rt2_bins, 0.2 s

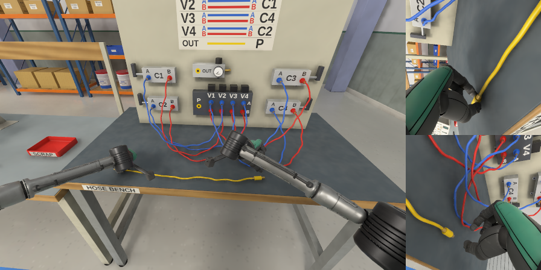R 589 -199 72, -5 -62 -79, 99 -10 2, 11, tips 14 29 125, 15 65 125, 6 43 74, -10 40 66, -21 39 59. L 631 325 13, 11 60 -79, -99 14 -3, 1, tips 14 -36 124, 16 -59 125, 6 -45 62, -10 -42 56, -22 -42 51. Base. Head 0 28. Camera 133 0 498, 84 0 -54, 0 -100 0

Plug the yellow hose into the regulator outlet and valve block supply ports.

0 128 129 127 128 128 128 226 128 128 128 128 128 128 128 128 128 128 128 128 128 128 128 128 128 128 128 128 128 255 128 128 128 128 128 128 128 128 128 128 128 128 128 128 128 128 128 128 128 128
